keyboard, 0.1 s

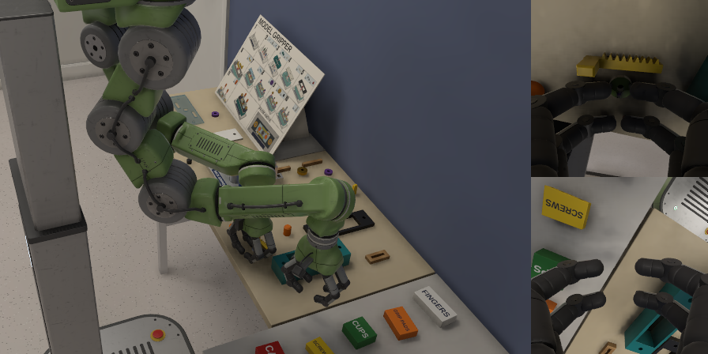R 172 965 885, 0 100 0, -83 0 57, 28, tips 18 -21 131, 18 22 131, -18 22 131, -18 -22 131. L 42 1049 1074, 0 100 0, 65 0 -76, 16, tips 19 16 130, 18 -15 130, -18 -10 128, -18 9 129. Base. Camera 1050, 5 60 80, 100 -8 0

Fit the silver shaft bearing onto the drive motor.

L> x15 thumb 0 -1 0 index 0 2 0 middle 0 1 0 ring 0 -2 0
